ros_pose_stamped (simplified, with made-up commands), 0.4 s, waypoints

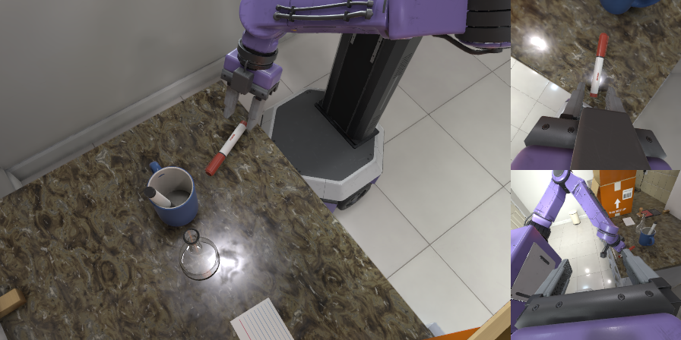R 352 -100 346, 5 91 -42, 100 -6 -2, 94. L 487 147 54, 36 16 -92, 41 -91 0, 41. Camera 745 528 754, -27 -35 -90, -82 58 3
right_pose: {position: {x: 0.3521, y: -0.1001, z: 0.3464}, orientation: {x: -0.618, y: -0.572, z: -0.388, w: 0.375}}
right_gripper: {position: 0.0940}
left_pose: {position: {x: 0.4870, y: 0.1467, z: 0.0543}, orientation: {x: -0.958, y: -0.204, z: -0.195, w: 0.042}}
left_gripper: {position: 0.0410}

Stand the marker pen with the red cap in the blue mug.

right_pose: {position: {x: 0.3523, y: -0.0999, z: 0.3465}, orientation: {x: -0.618, y: -0.572, z: -0.388, w: 0.375}}
left_pose: {position: {x: 0.4934, y: 0.1497, z: 0.0187}, orientation: {x: -0.958, y: -0.204, z: -0.195, w: 0.042}}
left_gripper: {position: 0.0415}
